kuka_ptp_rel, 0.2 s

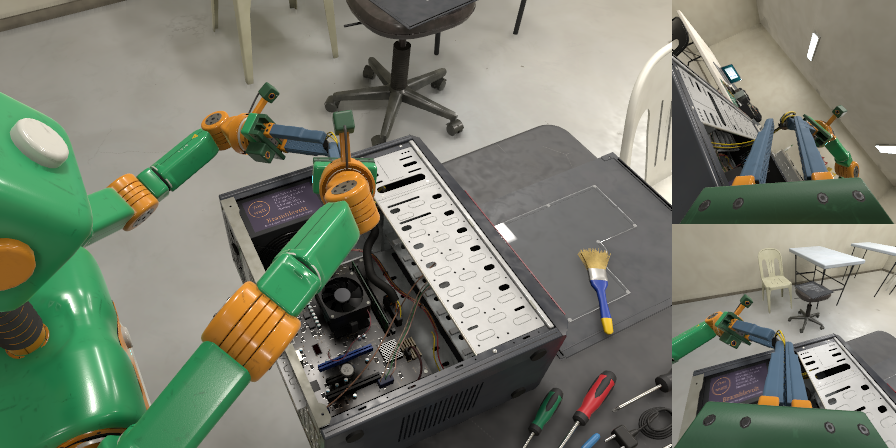R joints 125 -11 -143 52 -144 -33 114, 500 176 269, 33 83 -45, 91 -41 -8, 1. L joints 37 38 0 57 -43 76 -17, 494 211 255, 49 -81 33, -49 6 87, 29. Torso joints 673. Camera 198 -420 908, 28 57 -77, 89 -45 0

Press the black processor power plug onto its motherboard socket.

R: GRIP(0.0)
L: PTP_REL {A1 -0.01, A2 0.02, A3 0.00, A4 0.02, A5 0.03, A6 -0.01, A7 0.09}
L: GRIP(25.1)
